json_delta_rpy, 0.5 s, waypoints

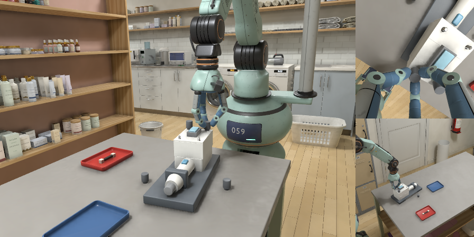R 423 -6 934, 0 0 -100, 19 -98 0, 14, tips 0 -15 146, 13 8 146, -12 8 145. Base. Camera 1120 284 1145, -84 -47 -26, -48 88 -3

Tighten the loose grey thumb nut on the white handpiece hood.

{"arm": {"position": {"x": -1.2, "y": 0.7, "z": 1.9}, "rotation": {"roll": 0.3, "pitch": -0.1, "yaw": -67.8}, "grip": 0.00, "thumb": {"thumb_x": 0.0, "thumb_y": 11.0, "thumb_z": -5.5}, "index": {"index_x": -13.8, "index_y": -8.3, "index_z": -8.1}, "middle": {"middle_x": 13.5, "middle_y": -8.9, "middle_z": -8.1}}, "base": {"forward": 0.0, "left": -0.2, "turn_left": 0.0}}
